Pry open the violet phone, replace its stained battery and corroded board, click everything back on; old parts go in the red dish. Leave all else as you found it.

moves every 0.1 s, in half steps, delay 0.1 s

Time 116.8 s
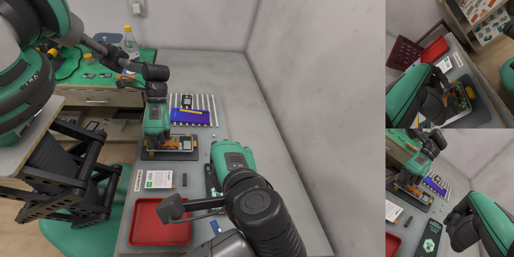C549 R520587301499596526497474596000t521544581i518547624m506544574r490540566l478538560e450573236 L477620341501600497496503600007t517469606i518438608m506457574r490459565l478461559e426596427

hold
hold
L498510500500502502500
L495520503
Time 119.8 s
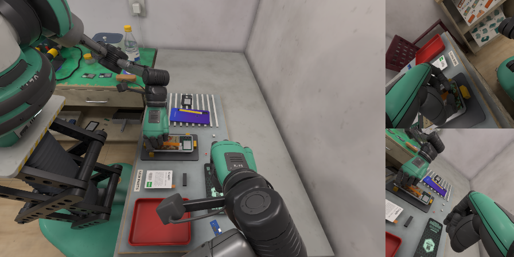C549 R520587301499597526497474596000t521544581i518547624m506544574r490540566l478538560e450573236 L475623341500600498497502600002t517466606i518442607m507456563r490458556l478459551e425597428

L500484500t500494497i501506498
L500486500
L500492500
hold
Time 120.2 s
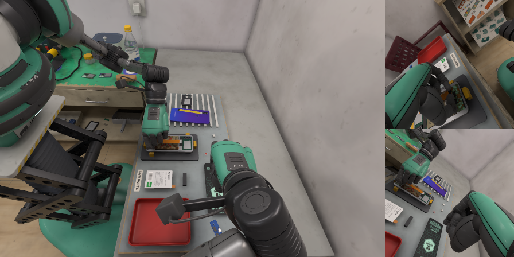C549 R520587301500597526497474596000t521544581i518547624m506544574r490540566l478538560e450573236 L475620341500600498497502600003t517466606i518442608m507455562r490457556l478459551e426596428

hold
L506496519
L515492542500502500500
L522494567500506500500
